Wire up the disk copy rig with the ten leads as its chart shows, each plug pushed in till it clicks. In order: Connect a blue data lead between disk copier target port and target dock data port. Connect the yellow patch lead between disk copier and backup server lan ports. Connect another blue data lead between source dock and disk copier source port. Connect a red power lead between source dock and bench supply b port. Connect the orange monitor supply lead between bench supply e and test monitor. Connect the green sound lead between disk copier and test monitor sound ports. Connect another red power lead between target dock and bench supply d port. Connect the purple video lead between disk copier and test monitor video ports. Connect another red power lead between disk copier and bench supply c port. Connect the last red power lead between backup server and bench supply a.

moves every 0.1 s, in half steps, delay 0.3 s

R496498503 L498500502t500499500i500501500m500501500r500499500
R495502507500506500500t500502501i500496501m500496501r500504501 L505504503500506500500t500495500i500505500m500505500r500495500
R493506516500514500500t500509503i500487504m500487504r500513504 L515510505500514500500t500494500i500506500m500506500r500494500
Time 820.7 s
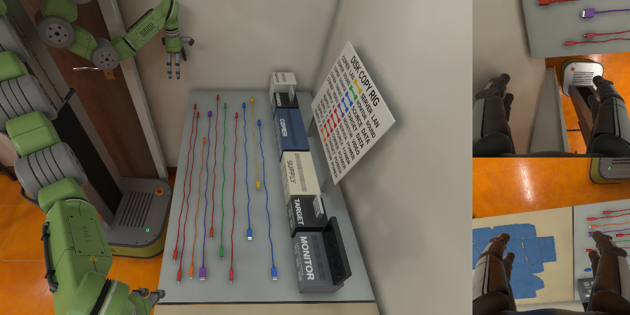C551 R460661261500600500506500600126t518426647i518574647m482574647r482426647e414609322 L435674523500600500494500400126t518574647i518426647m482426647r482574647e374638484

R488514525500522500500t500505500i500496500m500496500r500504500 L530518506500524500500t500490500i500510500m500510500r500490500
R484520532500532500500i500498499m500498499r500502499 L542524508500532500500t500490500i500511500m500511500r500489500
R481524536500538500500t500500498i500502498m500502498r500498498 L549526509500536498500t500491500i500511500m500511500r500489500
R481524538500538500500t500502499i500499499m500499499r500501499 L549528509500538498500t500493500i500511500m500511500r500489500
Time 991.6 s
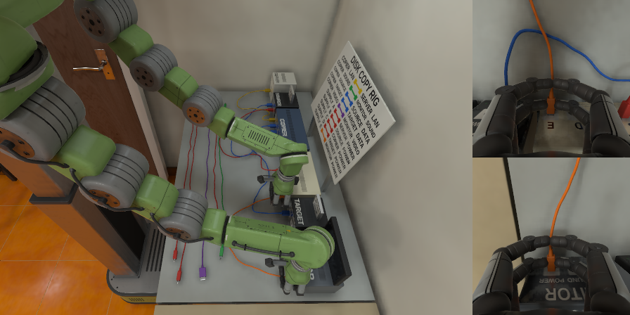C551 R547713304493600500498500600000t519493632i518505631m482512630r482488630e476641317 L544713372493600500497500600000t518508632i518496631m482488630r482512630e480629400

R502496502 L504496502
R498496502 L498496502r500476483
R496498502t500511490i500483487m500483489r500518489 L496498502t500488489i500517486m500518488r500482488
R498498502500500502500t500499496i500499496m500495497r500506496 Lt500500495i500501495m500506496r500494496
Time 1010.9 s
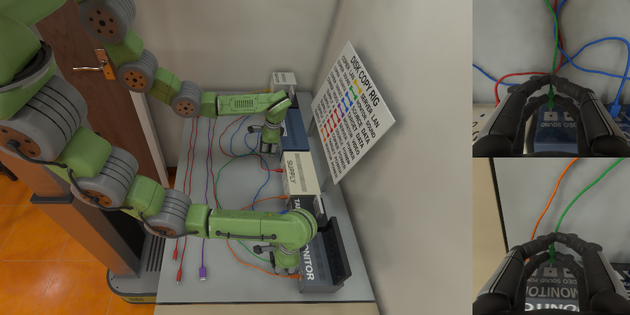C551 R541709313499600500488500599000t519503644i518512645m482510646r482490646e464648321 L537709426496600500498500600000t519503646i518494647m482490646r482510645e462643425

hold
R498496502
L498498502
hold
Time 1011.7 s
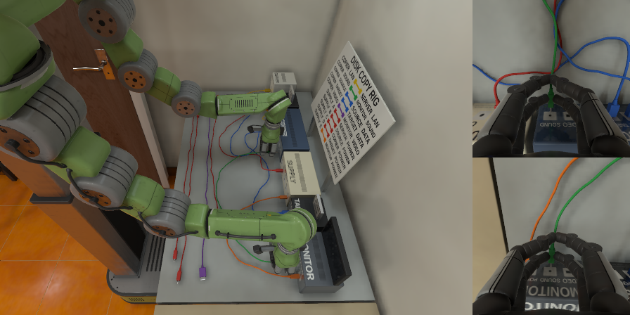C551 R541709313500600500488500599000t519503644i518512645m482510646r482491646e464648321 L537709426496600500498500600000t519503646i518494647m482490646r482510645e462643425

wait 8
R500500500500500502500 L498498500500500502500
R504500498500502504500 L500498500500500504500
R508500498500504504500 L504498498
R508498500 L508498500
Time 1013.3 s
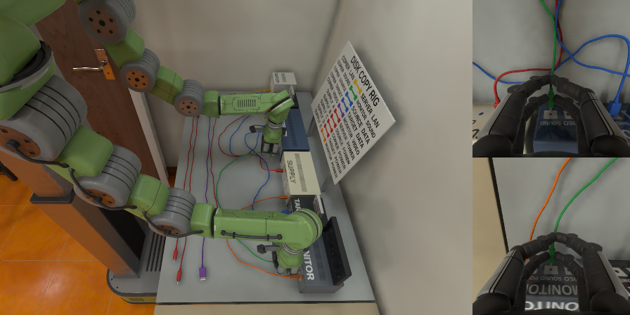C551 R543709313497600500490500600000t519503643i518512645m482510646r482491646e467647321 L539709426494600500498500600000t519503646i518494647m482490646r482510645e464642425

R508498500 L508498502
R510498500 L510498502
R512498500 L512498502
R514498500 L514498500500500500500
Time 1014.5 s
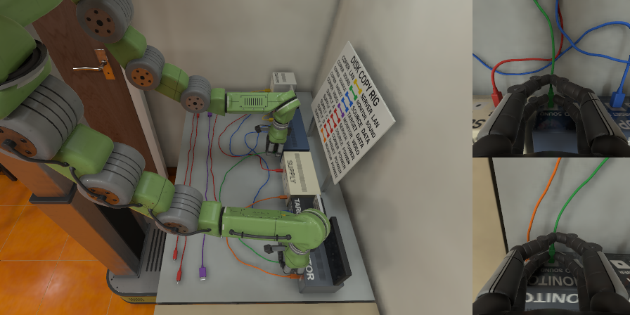C551 R547709313497600500490499600000t519503643i518512645m482511646r482491646e473643321 L543709426493600500498500600000t519503646i518494647m482490646r482510645e471639425

R498498500 L500498500
R496500500t499522483i500460472m500458469r500541470 L498498502t499471479i500543466m500541471r500460472
Rt500506494i500477488m500476486r500523487 Lt499487491i500523484m500523487r500477488
Rt500487502i500497499m500498498r500501499 Lt500507499i500498497m500502499r500499499
Rt500482503i500505501m500505500r500494501 Lt500512500i500490499m500494500r500506501
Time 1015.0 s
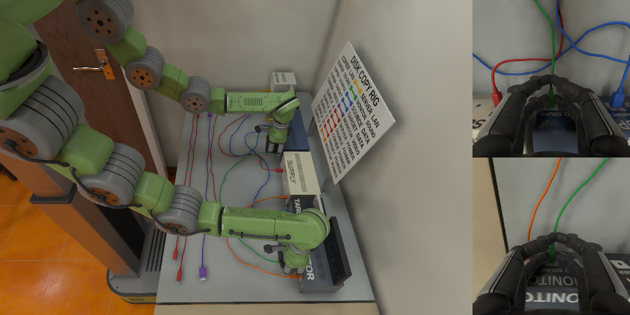C551 R547709314497600500490500600000t519503643i518512645m482511646r482491646e472643321 L543709426493600500498500600000t519503646i518494647m482490646r482510645e470639425

Rm500506501r500493501 Lt500513501i500487500m500494500r500507501
Rm500505501r500493501 Lt500508501i500490501m500495500r500507501
Ri500503501r500497500 Li500496501r500503501
Rm500501500 Lt500499500m500500501
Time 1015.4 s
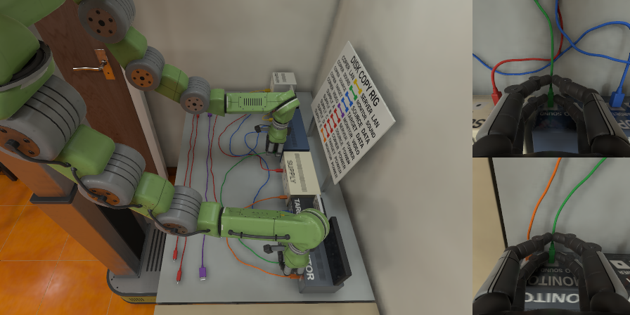C551 R547709314497600500490500600006t519489646i518511645m482513646r482487646e472644321 L543708427494600500499500600005t519511646i518490645m482486646r482513646e470639425

R494484500m500499500r500501500 L494486500r500499500
R492466502t500499500i500501500m500501500r500499500 L490466502t500501500i500499500m500499500r500501500
R480462507500508500500t500497500i500503500m500502500r500498500 L477460521500492500500t500503500i500498500m500498500r500502500
R463470519500520500500t500499500i500501500m500501500r500499500 L458470553500478500500t500501500i500499500m500500499r500500499
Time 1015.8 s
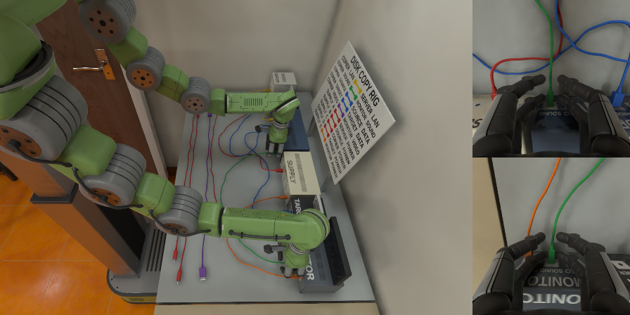C551 R547709314497600500490500600016t519484646i518516646m482517647r482483647e472644321 L543709427494600500498500600017t519517646i518483646m482483646r482517647e470639425

R451478529500530500500t500495500i500505500m500505500r500495500 L444484578500468500500t500505500i500495500m500496500r500504500
R445486532500534500500t500499500i500501500m500501500r500499500 L437492590500464500500t500501500i500499500m500499500r500501500
R443494534500536502500t500494500i500506500m500506500r500494500e476514507 L437496594500462500500t500506500i500494500m500494500r500506500e455508529
R443498532500536502500t500499500i500501500m500501500r500499500e458524511 L437498592500462500500t500501500i500499500m500499500r500501500
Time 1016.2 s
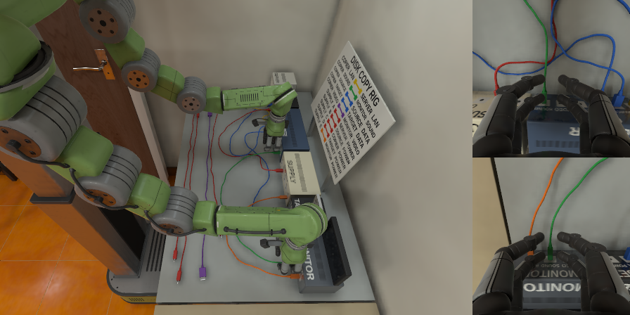C551 R543703315498600500497500600020t519482646i518518646m482518647r482482647e468646322 L539702431494600500492500600020t519518646i518482646m482482647r482518647e465641427

R445498528500538500500t500495500i500505500m500505500r500495500e454526511 L437498588500462500500t500504500i500495500m500495500r500505500
R445500526500538502500m500503500r500497500e456524509 L437502582502462502500
R449498522500536502500 L442500578502460502500
R449502522500536502500t500499500 L442502574502460502500
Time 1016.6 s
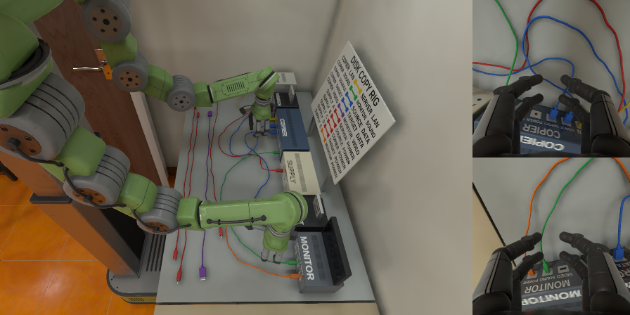C551 R531701323498600500525500597028t519478646i518522646m482522647r482478647e454653325 L525701453496600497462501593028t519522646i518478647m482479646r482522646e452645434

R451502523500536500500 L442500574502462500500t500501500
R451502521500536500500 L442502574502462500500
R449502520502536500500 L442500572502462500500
R449502520502536502500 L442502572502462500500
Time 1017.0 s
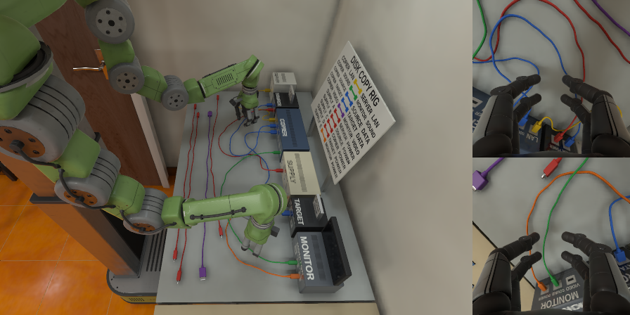C551 R521701327498600501547500588034t519475646i518525647m482525647r482475647e447656326 L514701467496600497440500580033t519524646i518475647m482475647r482525647e447647437

R449502520500536502500 L442502572502462500500
R451502521500536500500 L442502572502462502500
R449502520500536500500 L442500572502462502500
R449502520500536502500 L442500572502460500500
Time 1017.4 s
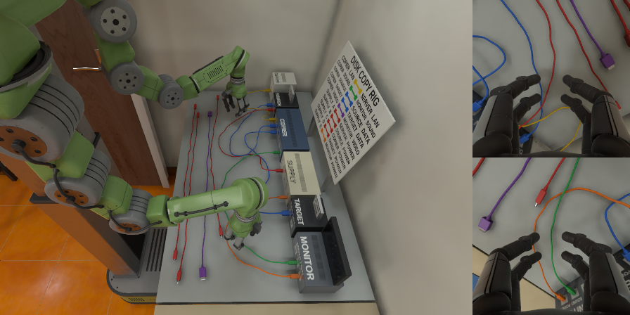C551 R511701332499600502569500572034t519475646i518525647m482525647r482475647e437658327 L502702483498600496420501560034t519525646i518475647m482475647r482525647e441648440

R451504521500536502500 L444500572502460500500
R453504523502536500500 L446502570502462500500
R461506527502536500500 L456504571502462500500
R473512533500534500500 L468510571502464500500
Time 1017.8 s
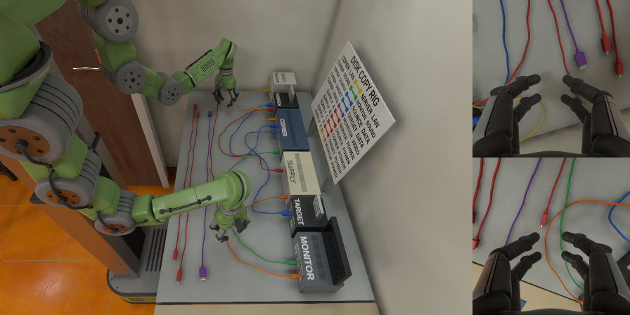C551 R501702337499600501586500551034t519475646i518525647m482525647r482475647e428659327 L490702499499600496407500535034t519525647i518475647m482475647r482525647e439648445

R485514532500528500500 L482512561502470500500
R493512526502520500500 L493510546502478500500
R498508516502512500500 L497506526502486500500
L498500510
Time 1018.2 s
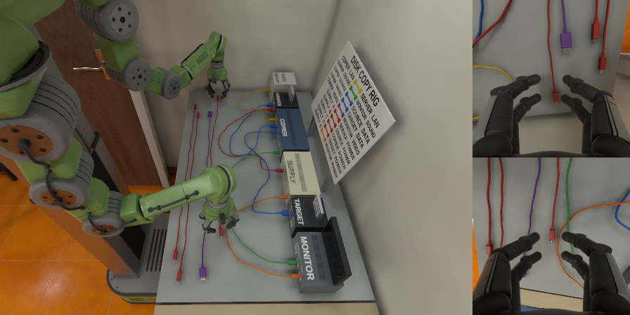C551 R493703343500600502596500528034t519475646i518525647m482525647r482475647e421660325 L481704514500600496400500509034t519525647i518475647m482475647r482525647e439647453

hold
hold
hold
hold
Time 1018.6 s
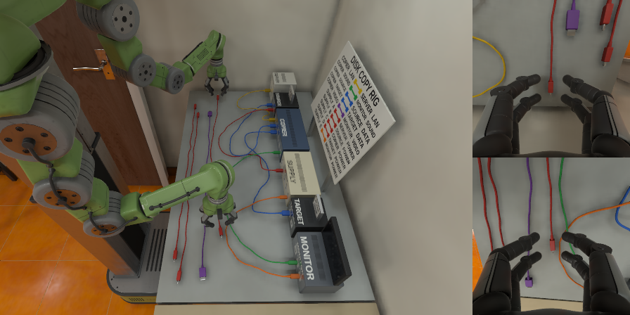C551 R493705347499600502598500518034t519475646i518525647m482525647r482475647e420660325 L480706521500600496400500497034t519525647i518475647m482475647r482525647e440646458

hold
L500498496
hold
hold
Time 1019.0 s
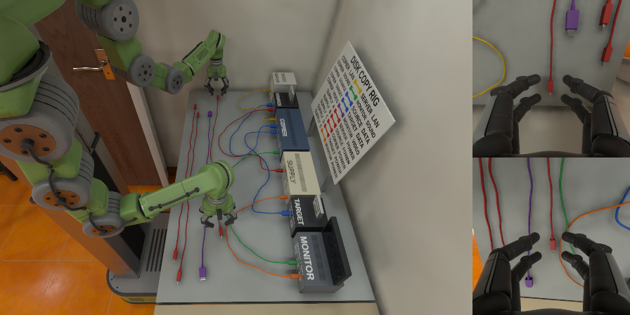C551 R492705347500600502598500518034t519475646i518525647m482525647r482475647e420660325 L480706521500600497400500497034t519525647i518475647m482475647r482525647e440646457

L498498498
hold
R498502498t500503500i500497500m500496500r500504500 L498502498t500497500i500503500m500503500r500497500
R498514498500498500500t500505500i500495500m500495500r500505500 L498512496t500495500i500505500m500505500r500495500
R498526498500496500500m500495500r500505500 L498524496r500495500
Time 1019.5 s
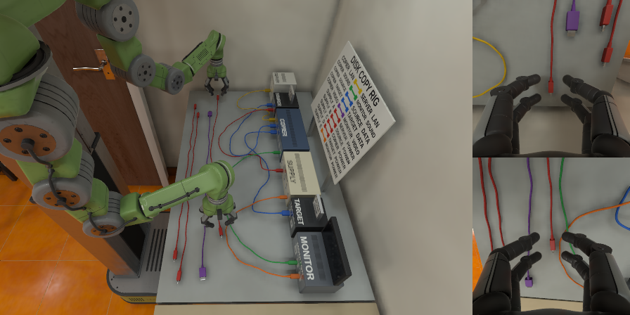C551 R492705347500600502598500518034t519475646i518525647m482525647r482475647e420660325 L480706521500600497400500497034t519525647i518475647m482475647r482525647e440646457

R498532498500496500500t500502500i500499500m500499500r500501500 L500528496502498500500t500498500i500502500m500501500r500498500
R496532498500496500500t500507497i500489496m500488496r500512496 L498528496t500492497i500512496m500512496r500488496
R496526498t500502500i500498500m500498500r500502500 L498524496t500498500i500502500m500502500r500498500
R496520498t500506498i500491497m500491497r500509497 L498520496t500494498i500510497m500510497r500490497
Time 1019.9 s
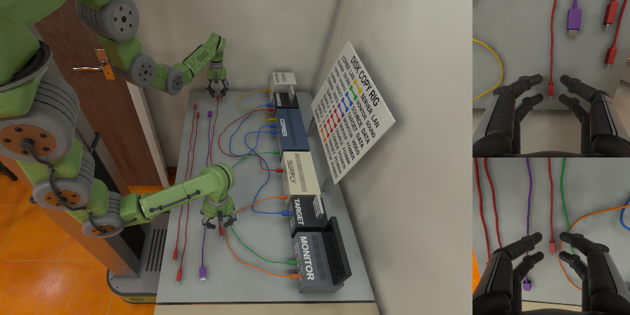C551 R492709347499600502598500520025t519479646i518521647m482521647r482480647e420660325 L480709521500600497400500497025t519521646i518479647m482479647r482521647e440647457

R498518498t500510497i500485495m500485494r500515494 L500516498t500503502i500497502m500497502r500503502
R498516498t500499501i500503501m500503501r500497501 L498512498t500502501i500497501m500497501r500503501
R494508498i500507503 L498506498i500495502m500495502
R488504496m500511504r500486505
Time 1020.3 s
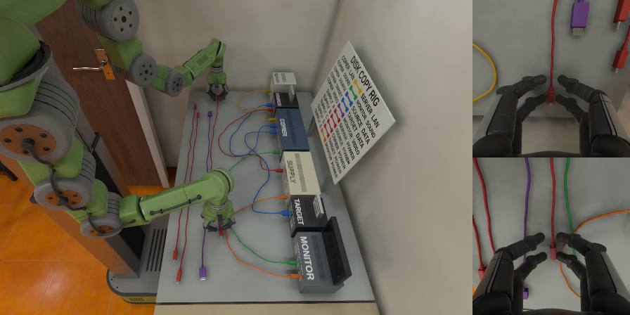C551 R492715347499600502598501521009t519486644i518511644m482511644r482489644e419661325 L481715520500600497400500496013t519516645i518487645m482487645r482513645e440648457

R486506496t500497501r500485506 L498500498
R488508496r500487505
R494504498r500498501 L498502498
R496504498r500502499 L498504500
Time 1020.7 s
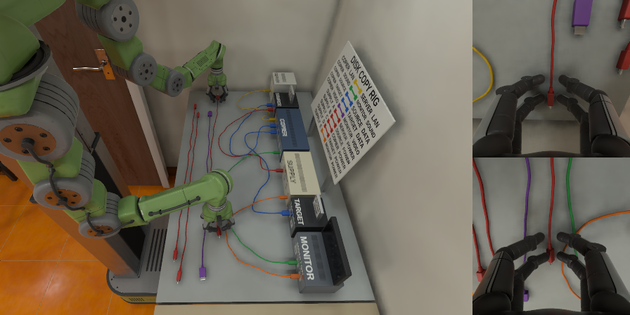C551 R491716346499600502598500521019t519482646i518517646m482518646r482485645e418660325 L480716520500600497400500496020t519518646i518482647m482482647r482518646e440648456

hold
Rr500503499 L498500498
Rm500499500
Rt500503500i500497500m500496500r500503500 Lt500497500i500503500m500503500r500497500
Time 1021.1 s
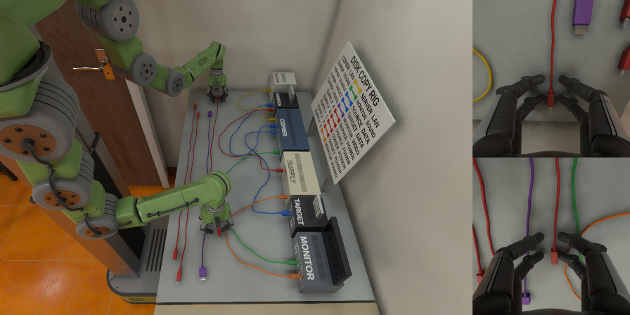C551 R490717346499600502598500521020t519482647i518518647m482519647r482480647e417660324 L480717520500600497400500496020t519518646i518482647m482482647r482518646e440648457

Rt500505500i500495500m500495500r500505500 Lt500495500i500505500m500505500r500496500
Rm500495500 L498500498r500496500
R498502498t500505500i500495500m500494500r500505500 Lt500495500i500505500m500505500r500496500
Rt500505500i500495500m500494500r500505500 Lt500495500i500505500m500505500r500496500
Rt500505500i500495500m500494500r500505500 Li500505500m500505500r500496500
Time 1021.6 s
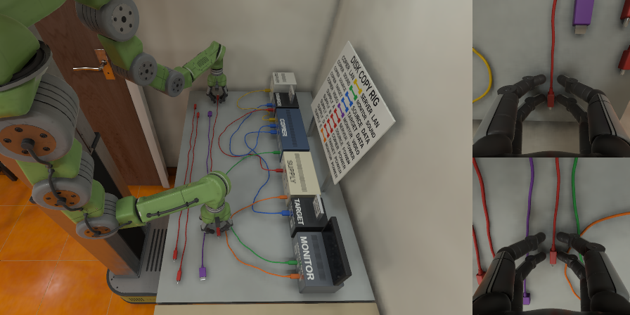C551 R490717346499600502598500521014t519485647i518515647m482516647r482484646e417660324 L481717520500600498400500496014t519515646i518485647m482484647r482515646e440648456

Rt500505500i500495500m500494499r500502500 Lt500495500i500505500m500506500r500498500
Rt500505500i500495500m500499499r500500499 Lt500495500i500505500m500501499r500501500
Rt500505500i500495500m500499499r500500499 Li500505500
Rt500505500i500494500 Lt500493497i500511495m500514494r500487495
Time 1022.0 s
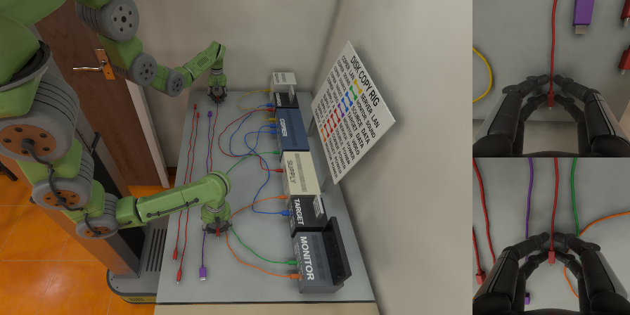C551 R490717346500600502598500521002t519492647i518510647m482513648r482488647e417660324 L481717520500600498400500496002t519509646i518491647m482487647r482513647e440648456

Rt500506500i500493499 Lt500480488i500529481m500533482r500468483
Rt500506499i500492499 Lt500469478i500542465m500546467r500455468
Rt500511494i500484492m500486494r500513495 Lt500468476i500544461m500547463r500453463
Rt500524485i500465478m500467482r500532483 Li500543463m500546464r500453464
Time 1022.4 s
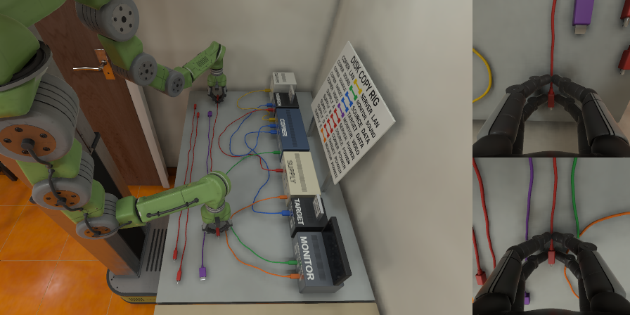C551 R490717346500600502598500521000t519494648i518508648m482513647r482487646e417660324 L480717520500600498400500496000t519506647i518494647m482489646r482512646e440648456

Rt500535474i500452460m500455467r500545468 Lt499471478
Rt500536473i500451457m500454464r500546465
hold
Ri500452458
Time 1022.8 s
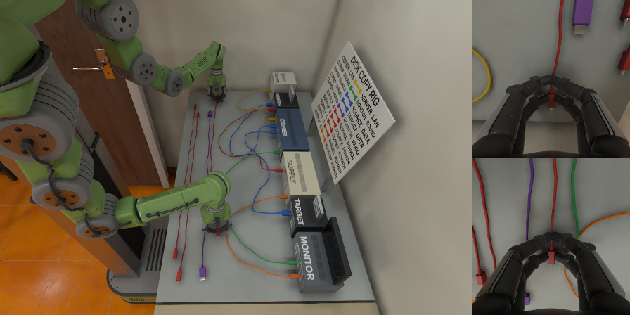C551 R490717346499600502598500521000t519498646i518506648m482510646r482489646e417661324 L480717520500600497400500496000t519504645i518495646m482491645r482511646e440648457

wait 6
R498500498
R498494498 L500492498
R498486500 L500482498t500471479
R498476504 L498474494
R496470506 L498470490
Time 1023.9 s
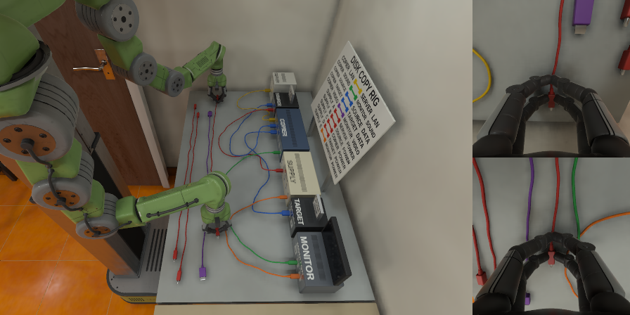C551 R490717346499600502598500521000t519498646i518507648m482510646r482489646e417661324 L480717520500600497400500496000t519504644i518495646m482491645r482511646e440648457

R496468510 L498466486
R496470512 L499468482
R496476512 L498472484
R496480510 L500480486e498492494
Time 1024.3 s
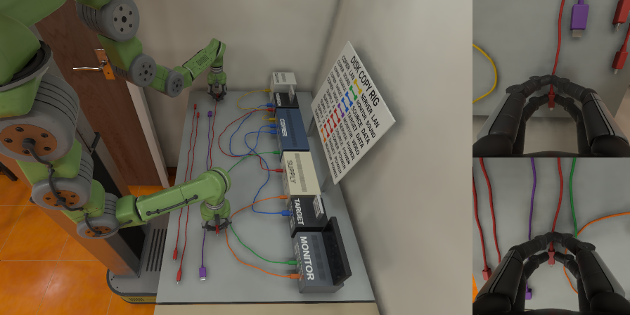C551 R490713347499600502598500521000t519498646i518507648m482510646r482489646e417660324 L481713520500600498400500496000t519504644i518495646m482491645r482511646e439648456

R498488506e504500500 L500488492
hold
hold
hold
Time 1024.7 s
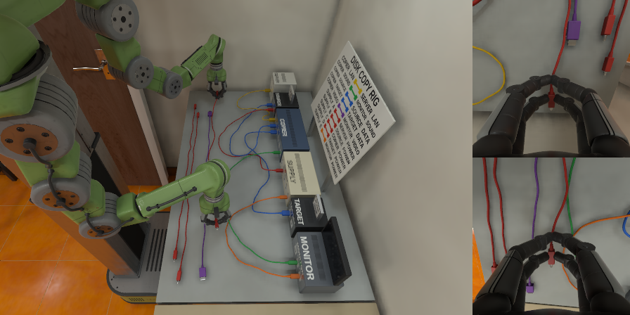C551 R489707350499600502598500521000t519498646i518507648m482510646r482489646e418660324 L481707516500600498400500496000t519504644i518495646m482491645r482511646e438648453

hold
hold
R496500496
hold
hold
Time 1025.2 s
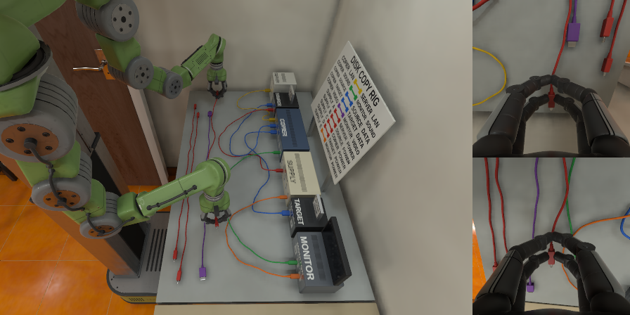C551 R489707350499600502598500521000t519498646i518507648m482510646r482489646e418660324 L481707516500600497400500496000t519504644i518495646m482491645r482511646e438648453

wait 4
R498500498
hold
hold
hold
R506498498502492500500 L507496476500508500500
R514494496502486500500 L515492452500516500500
R524490495500480500500e512502504 L528490425500524500500e493502456
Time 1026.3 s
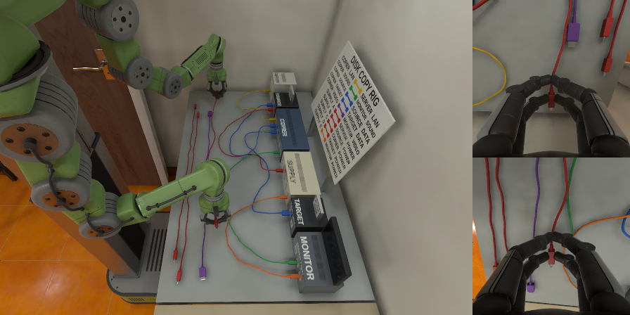C551 R489707350499600502598500521000t519498646i518507648m482510646r482489646e418660324 L481707516500600497400500496000t519504645i518495646m482491645r482511646e438648453

R530488495500474500500 L537488407500532500500
R534488495500468500500 L539488395500536500500
R534486497500468500500 L539488395498536500500
R534486497500468500500 L539488395498534500500
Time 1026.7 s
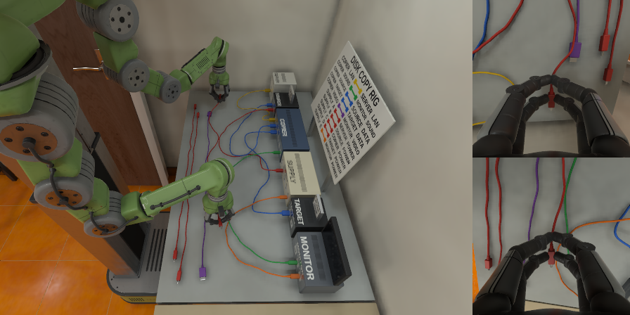C551 R494706349499600503594500534000t519498646i518507648m482510646r482489646e423660326 L486705502499600498401500513000t519504645i518495646m482491645r482511646e437649445

R534488497500468500500 L541490397498534500500
R534492497502468500500 L541492395498536500500
R536494495502468500500 L541494395498536498500
R536496495500468498500 L539496395498536498500
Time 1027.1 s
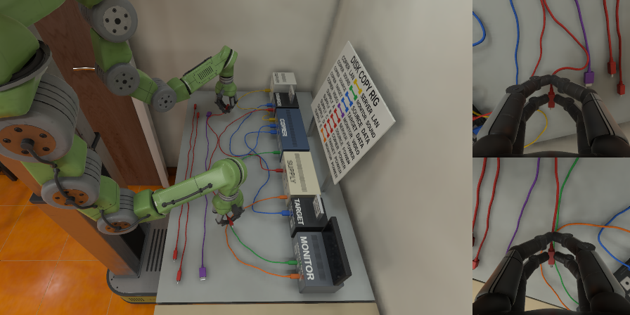C551 R501703349498600502583501556000t519498646i518507648m482510646r482489646e431659328 L495703480498600498407499538000t519504645i518495646m482491645r482511646e435650436

R534498495500468498500 L539500395498536500500
R534500497500468500500 L541500395498536500500
R534500497500468500500 L541500395498536500500
R534500497500468500500 L541500395498536500500
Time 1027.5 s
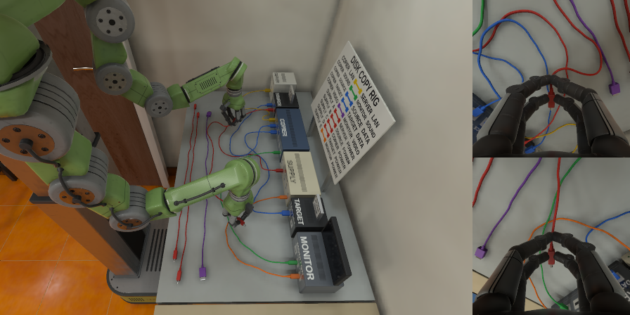C551 R508703348497600502570500572000t519498646i518507648m482510646r482489646e436658329 L502702461498600498419499558000t519504645i518495646m482491645r482511646e434650431

R534500497500468500500 L541500395498534500500
R536500497500468498500 L541500395498534498500
R534500497500468498500 L539500397496536498500
R534500495500468500500 L539500397498536500500
